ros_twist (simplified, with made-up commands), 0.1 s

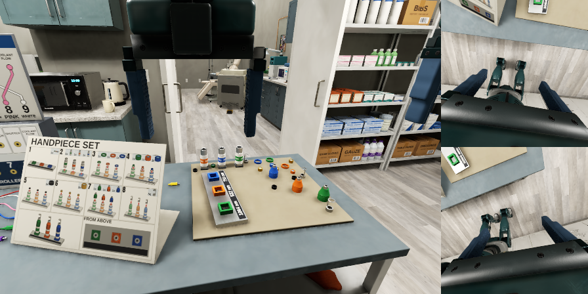R 355 -324 413, 0 0 -100, 0 -100 0, 110. L 352 7 401, 0 0 -100, 0 -100 0, 110. Base. Head -3 24. Camera 122 -5 477, 91 -5 -41, -6 -100 0

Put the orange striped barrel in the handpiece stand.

right_twist: {linear: {x: 0.000, y: 0.000, z: 0.000}, angular: {x: 0.00, y: 0.00, z: 0.00}}
right_gripper: {position: 0.110}
left_twist: {linear: {x: 0.000, y: 0.000, z: 0.000}, angular: {x: 0.00, y: 0.00, z: 0.00}}
left_gripper: {position: 0.110}
cmd_vel: {linear: {x: -0.011, y: -0.048}, angular: {z: 0.22}}
head: {pan: 0.00, tilt: 0.00}
